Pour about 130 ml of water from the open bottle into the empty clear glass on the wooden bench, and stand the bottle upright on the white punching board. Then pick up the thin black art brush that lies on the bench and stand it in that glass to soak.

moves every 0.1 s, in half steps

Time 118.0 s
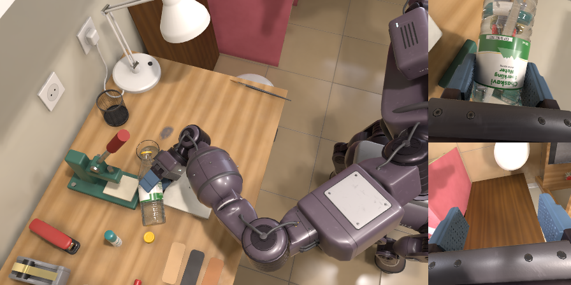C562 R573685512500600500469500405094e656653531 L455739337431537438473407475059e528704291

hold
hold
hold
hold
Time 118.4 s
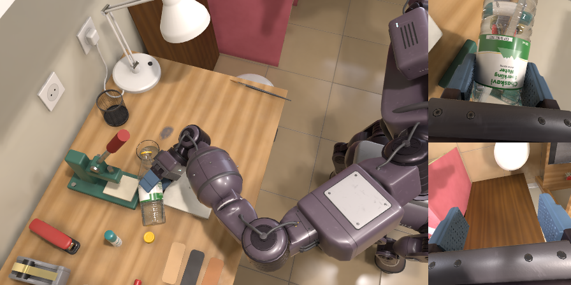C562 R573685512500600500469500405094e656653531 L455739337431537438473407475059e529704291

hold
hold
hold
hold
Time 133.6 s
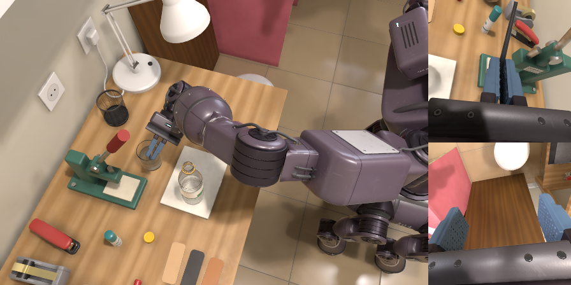C562 R573685512500600500469500405094e656652531 L457722352451537421414463537006e521662324

L500538513
L498528511
L499522508
L498516504
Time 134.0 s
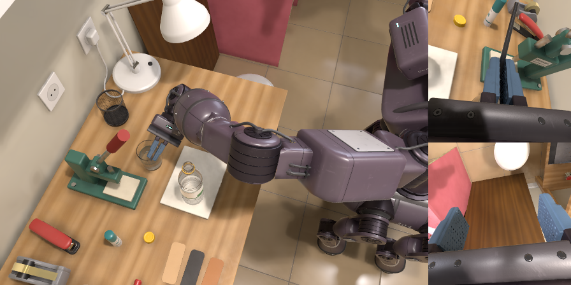C562 R573685512500600500469500405094e656652531 L457727354451536421415463537006e520666327

L500512503
L500508503
hold
hold
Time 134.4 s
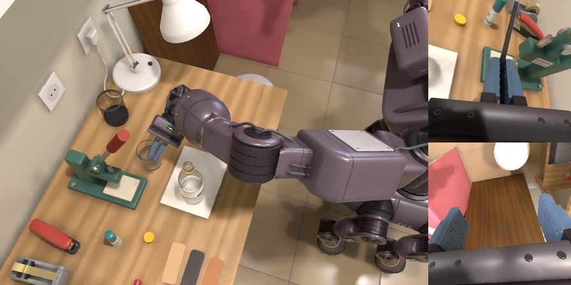C562 R573685512500600500469500405094e656652531 L457728354451536421415463536006e520667327

hold
L499506506499502498524
hold
hold
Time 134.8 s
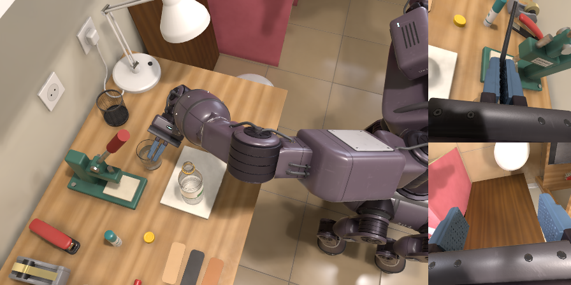C562 R573685512500600500469500405094e656652531 L457728354450535421415463537006e520667328

L500506503502500499500
hold
hold
hold
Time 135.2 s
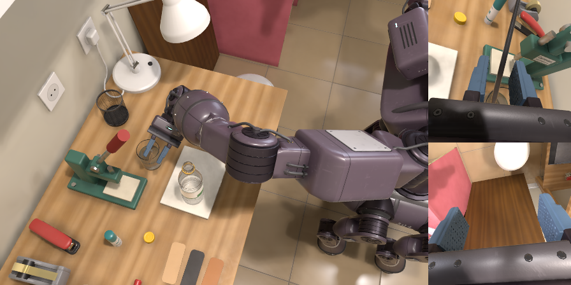C562 R573685512501600500469500405094e656653531 L456729354451536421414463536030e519667328

hold
hold
L502500506
L508492514
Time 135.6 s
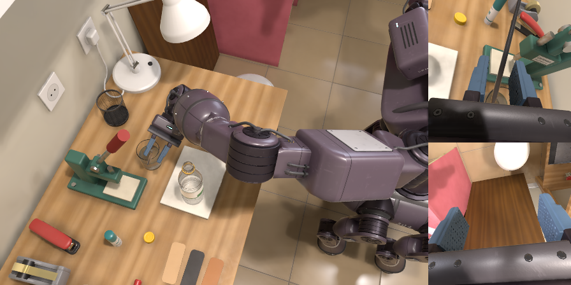C562 R573685512501600500469500405094e656652531 L457728355451536421414463536030e520667328

L516480525
L527476532e505480516
L542474539
L557474540
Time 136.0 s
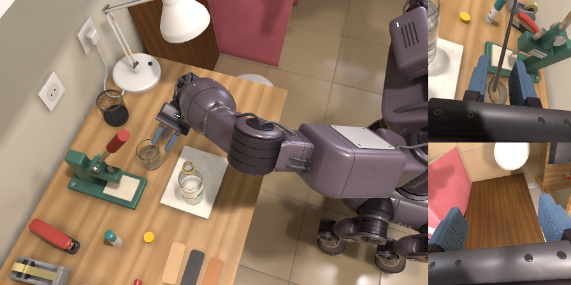C562 R573685512500600500469500405094e656652531 L464723362451536421415463536030e520663330

L568476537
L567480530e508470511
L553486520e509466516
L535490514e508474514
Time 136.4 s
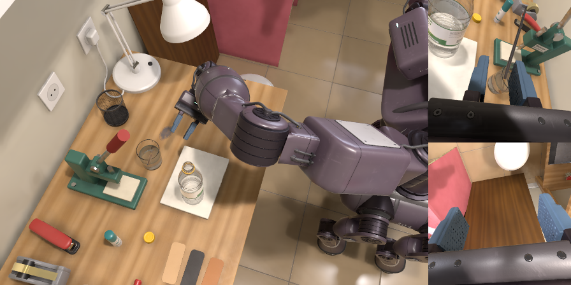C562 R573685512501600500469500405094e656653531 L475719367450536421415463537030e522657333

L516498505e505488506
L506498501500500500500
hold
hold
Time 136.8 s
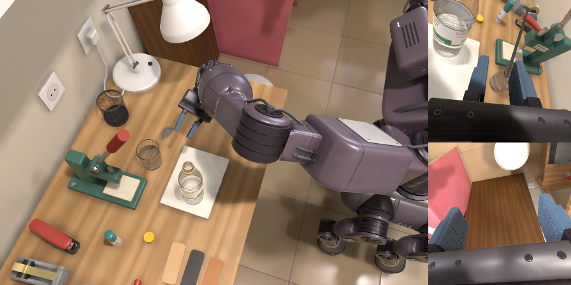C562 R573685512500600500469500405094e656652531 L478718368450536421415463537030e523656334

hold
hold
hold
L499498498
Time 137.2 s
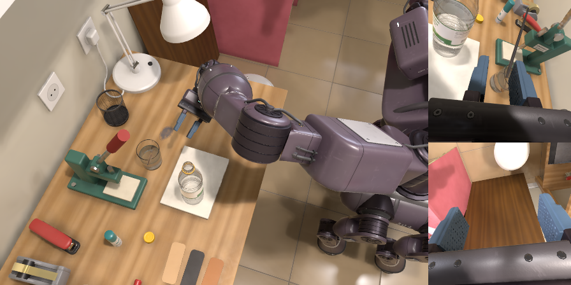C562 R573685512500600500469500405094e656652531 L478718368450536421415463537030e523656334

hold
hold
hold
hold
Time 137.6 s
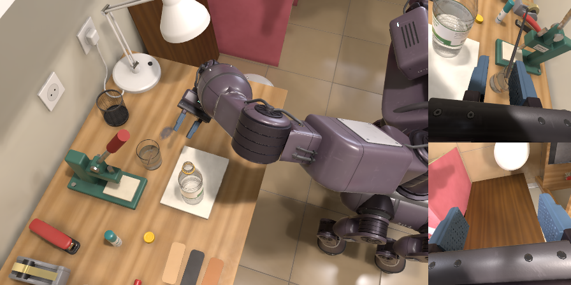C562 R573685512500600500469500405094e656652531 L477718368450536421415463537030e523656333

L500502500
hold
hold
hold
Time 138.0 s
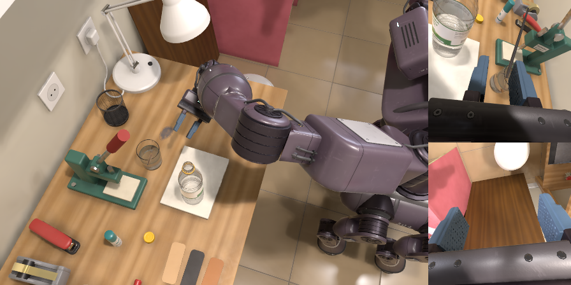C562 R573685512500600500469500405094e656652531 L477718368450536421415463537030e523656333

hold
hold
hold
hold
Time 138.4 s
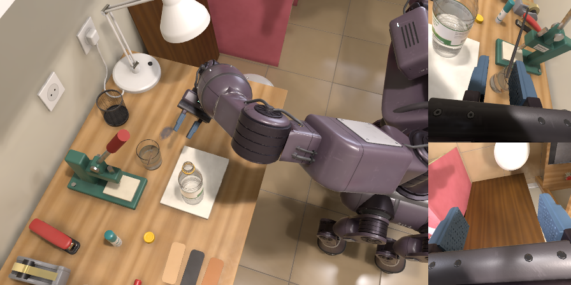C562 R573685512500600500469500405094e656652531 L477718368450536421415463537030e523656333

hold
hold
hold
hold
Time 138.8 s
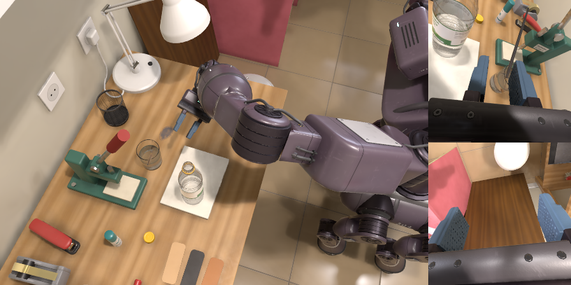C562 R573685512500600500469500405094e656652531 L477718368450536421415463537030e523656333

done
